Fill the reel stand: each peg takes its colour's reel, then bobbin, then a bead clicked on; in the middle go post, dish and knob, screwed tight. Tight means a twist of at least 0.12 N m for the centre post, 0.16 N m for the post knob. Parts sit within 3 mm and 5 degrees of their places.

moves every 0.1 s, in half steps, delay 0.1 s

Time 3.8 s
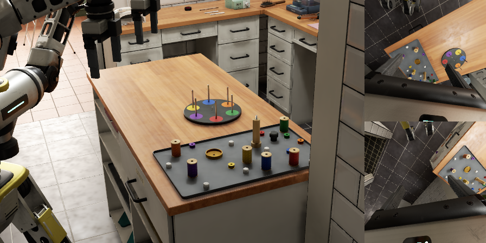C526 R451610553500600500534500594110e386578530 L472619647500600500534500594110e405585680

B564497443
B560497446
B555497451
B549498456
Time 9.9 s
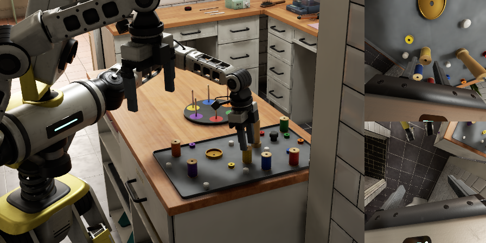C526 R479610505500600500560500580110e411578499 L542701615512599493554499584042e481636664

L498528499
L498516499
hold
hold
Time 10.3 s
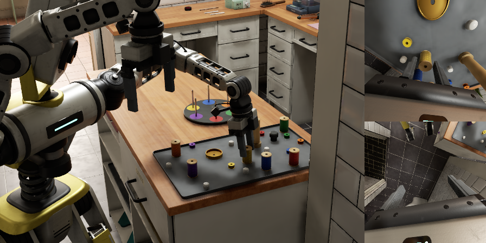C526 R479610505500600500560500580110e411578499 L542705614512599493554499584042e481636664

L500500500500500500484
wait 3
L500500500500500500496
hold
hold
L492482522500504500500
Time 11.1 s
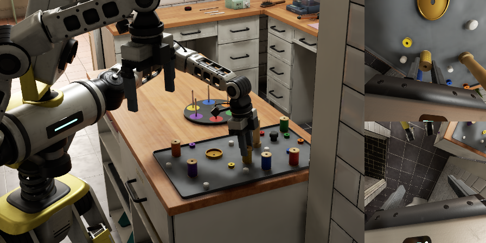C526 R479610505500600500560500580110e411578499 L542705614512599493554500584029e481636664

L482464549500508500500
L471460572498510499500e435472531
L465468587499512502500
L462474595499514502500
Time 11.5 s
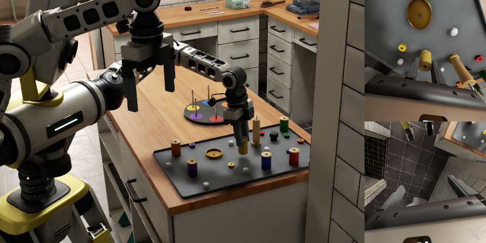C526 R479610505500600500560500580110e411578499 L538699624512599492559499581029e473632668

L461476597500514500500
L462476595500514500500
L462476595502514501500
L461476597502514501500
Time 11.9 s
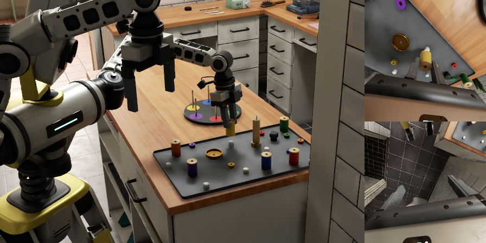C526 R479610505500600500560500580110e411578499 L529693648511599490568500574029e453625673

L460476596500514500500e447500506
L462476595500514500500e454504504
L462476595502514501500e461504502
L462476595502514501500e468500501
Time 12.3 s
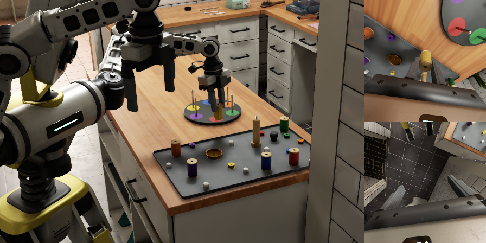C526 R479610505500600500560500580110e412578499 L521688666510599489574500567029e444625674

L462476595500514500500
L462476595500514500500
L462476595502514501500
L462476595502514501500
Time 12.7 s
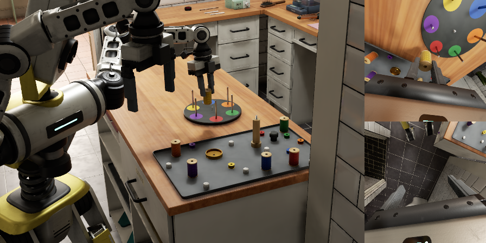C526 R479610505500600500560500580110e411578499 L513683688509599488581500559029e439626674

L462476595502514501500
L462482595502514501500
L464490591502514501500
L475510567500510500500
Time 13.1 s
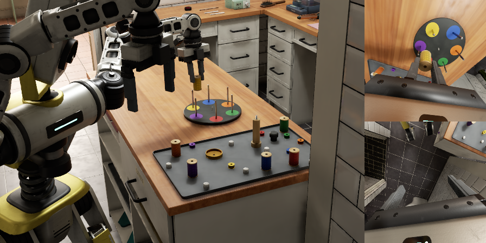C526 R479610505500600500560500580110e411578499 L504678709507599488587500550029e441627675

L485526539
L494520517502502501500
L498506506
hold
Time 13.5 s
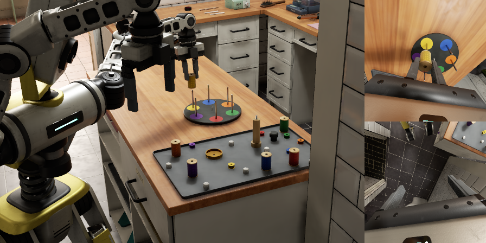C526 R479610505500600500560500580110e411578499 L500681719506599487589500546029e446630675

hold
L504508500
L504514500
L503518499
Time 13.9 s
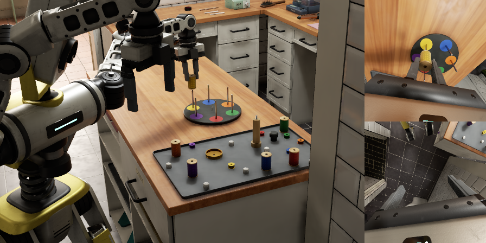C526 R479610505500600500560500580110e411578499 L501682719506599487589500546029e446630675

L500524500
L499548502
L502574501
L502580501
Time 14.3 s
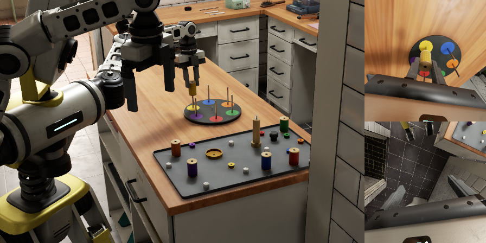C526 R479610505500600500560500580110e411578499 L501691719506599487589500546029e446633675

L500568500
L502540501
hold
hold
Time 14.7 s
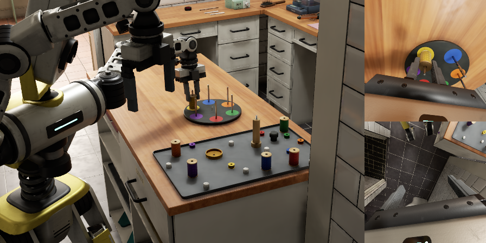C526 R479610505500600500560500580110e411578499 L501703719506599487589500546029e446640676

hold
L503500499500500500512
hold
L500500500
hold
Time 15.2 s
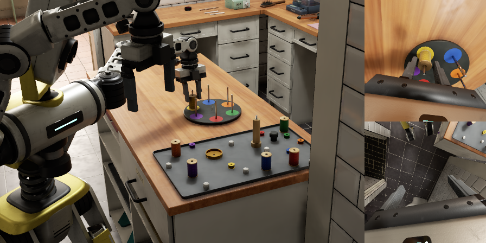C526 R479610505500600500560500580110e411578499 L501703719506599487589500546041e446640676

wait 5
L497500501
hold
hold
hold
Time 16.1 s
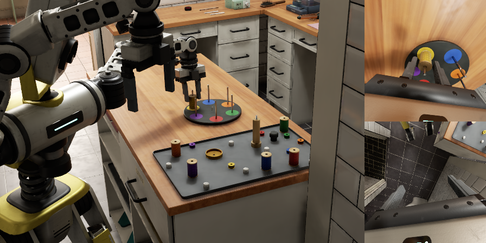C526 R479610505500600500560500580110e411578499 L501703719506599487589500546041e446640676

L500466500
L504434495
L519428473e493454495
L537440448502500501500e493460497
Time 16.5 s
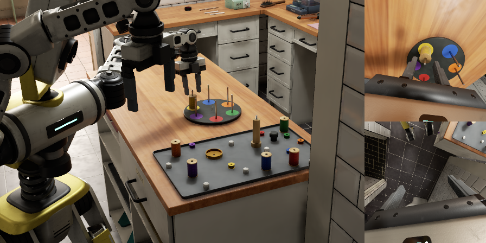C526 R479610505500600500560500580110e411578499 L502694718506599488589500546041e446637676

L550462429e493472495
L557484417502500501500e503482497
L561494412502500501500
L562496410502500501500
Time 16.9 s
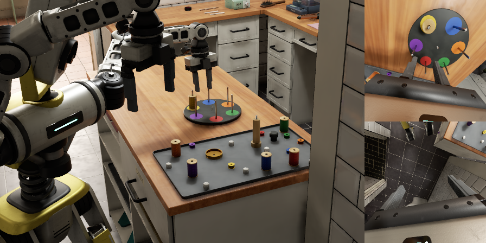C526 R479610505500600500560500580110e411578499 L513687702506599490589500546041e445630675

L561496412502500501500
L561496412503500503500
L563494413
L563494413502500501500
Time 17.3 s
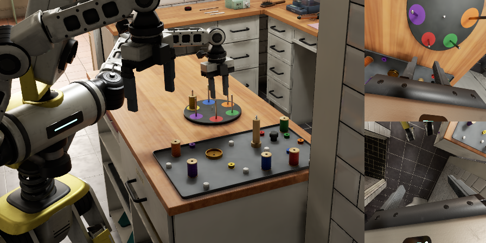C526 R479610505500600500560500580110e412578499 L526686682504600492589500546041e452628674

L561496412502500501500
L561496412502502501500
L561494412502502501500
L560494414504500501500
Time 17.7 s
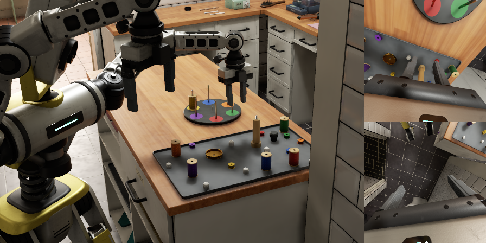C526 R479610505500600500560500580110e412578499 L540684662503600494589500545041e464629671

L560496414
L561496412502500501500
L561494412502500501500
L561494412502500501500
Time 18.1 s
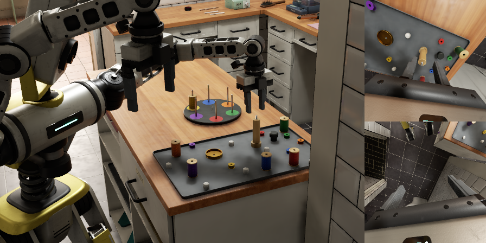C526 R479610505500600500560500580110e412578499 L553683643502600496589500545041e481636664

L561494412504500501500
L561496412e576534422
L561504412502500501500e568520417
L560514416504500501500
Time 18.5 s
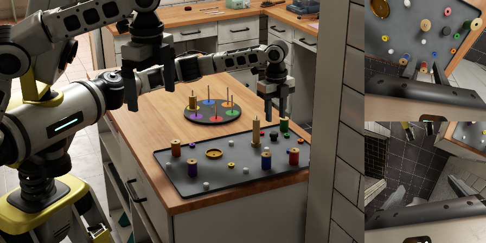C526 R479610505500600500560500580110e411578499 L567682623501600498589500545041e498645649

L550542429
L538568446
L522570470
L509558486501500498500
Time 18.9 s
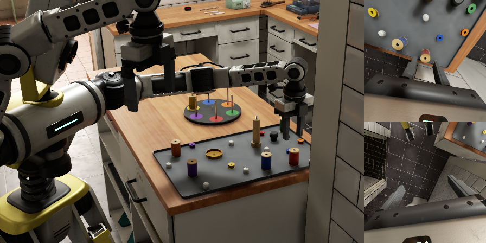C526 R479610505500600500560500580110e411578499 L577693609500600499589501545041e509649632

L503532497
L502510501
hold
hold
L500516500
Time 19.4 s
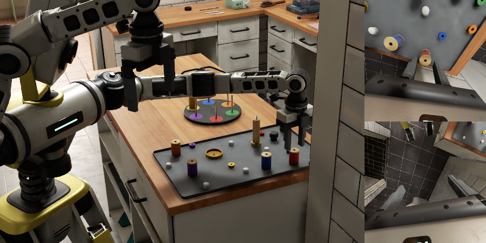C526 R479610505500600500560500580110e411578499 L577698608500600500589500545041e509652630

L500532500
L500534500
L500528500
L501516498
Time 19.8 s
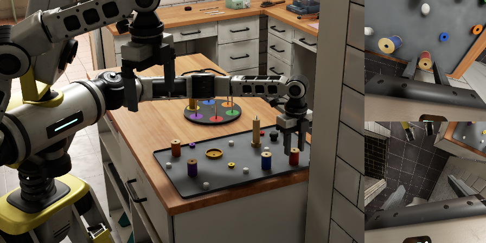C526 R479610505500600500560500580110e412578499 L577704608500600500589500545041e509654631

hold
hold
L500498500500500500485
hold
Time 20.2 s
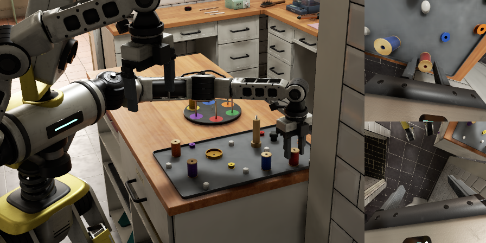C526 R479610505500600500560500580110e412578499 L577706608500600500589500545041e509654630

L500500500
hold
hold
L500500500500500500496
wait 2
L500468500
L499432502
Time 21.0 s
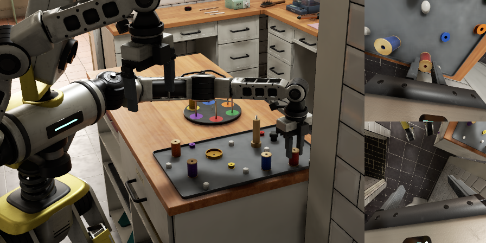C526 R479610505500600500560500580110e412578499 L577706608500600500589500545029e509654630

L497408503
L495400509
L484404526
L470418544
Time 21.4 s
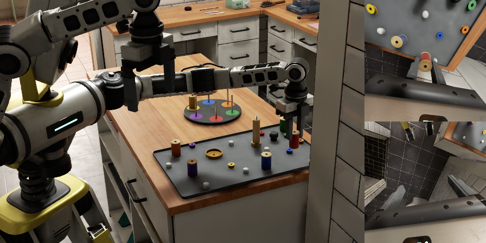C526 R479610505500600500560500580110e412578499 L577687609501600500589500545029e509648630

L456442565
L446468580
L442486587
L439494588
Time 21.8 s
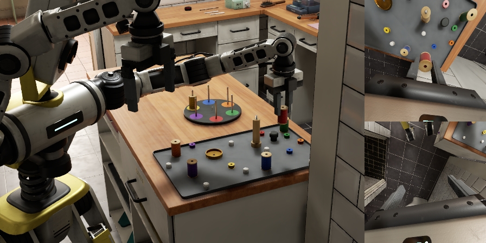C526 R479610505500600500560500580110e412578499 L568674622501600500589499546029e503644643

L440496586
L442494587
L441494589
L441496589e430474549
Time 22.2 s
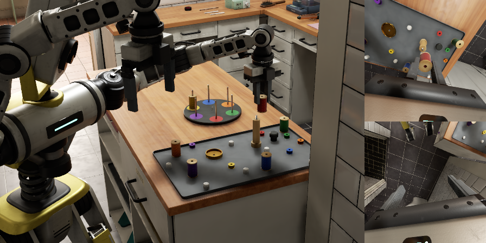C526 R479610505500600500560500580110e412578499 L555673642501600500589500545029e488639659

L441496589
L442496587
L442496587
L441496589
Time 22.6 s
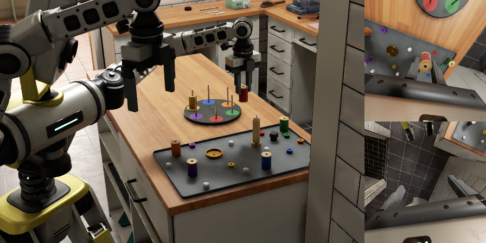C526 R479610505500600500560500580110e411578499 L542672662501600499589500545029e472634669

L441494589
L442498587
L446516582
L452536572
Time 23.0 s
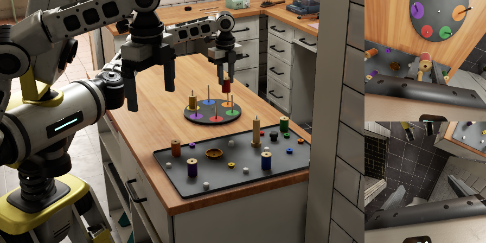C526 R479610505500600500560500580110e411578499 L529671681500600499589500545029e458630673

L470546546
L486546520
L496530505
L500510500
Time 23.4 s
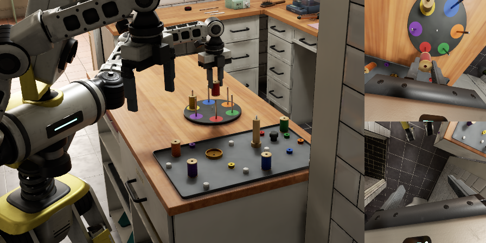C526 R479610505500600500560500580110e411578499 L521680692500600499589500545029e452632675

hold
hold
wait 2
L503500499
hold
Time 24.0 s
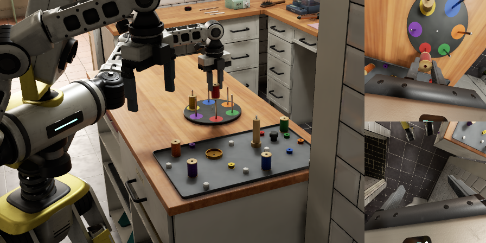C526 R479610505500600500560500580110e411578499 L521682692500600500589500545029e451632675

hold
hold
L500504500
L500510500
L500516500
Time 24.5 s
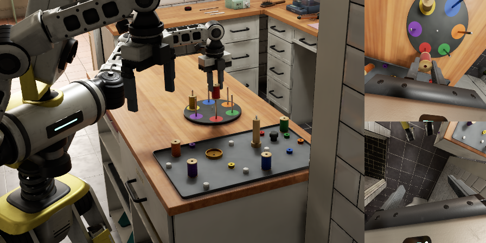C526 R479610505500600500560500580110e411578499 L522682692500600500589500545029e452632675

L500524500
L500550500
L500576500
L500580500
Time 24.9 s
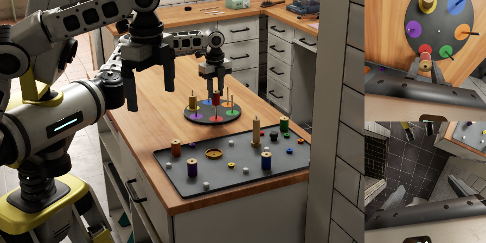C526 R479610505500600500560500580110e411578499 L522691692500600500589500546029e451634675

L500568500
L500540500
Le502508501
hold
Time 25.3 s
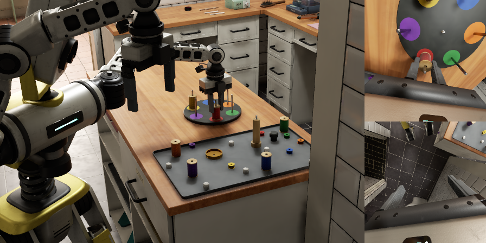C526 R479610505500600500560500580110e411578499 L522703692500600500589500545029e452637675

hold
hold
hold
L500500500500500500512
hold
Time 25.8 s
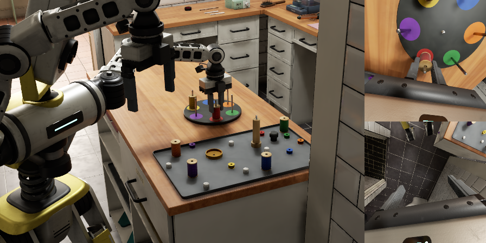C526 R479610505500600500560500580110e412578499 L522703692500600500589500545031e452637675

hold
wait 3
L500468500
L498438493
L489446462502500501500
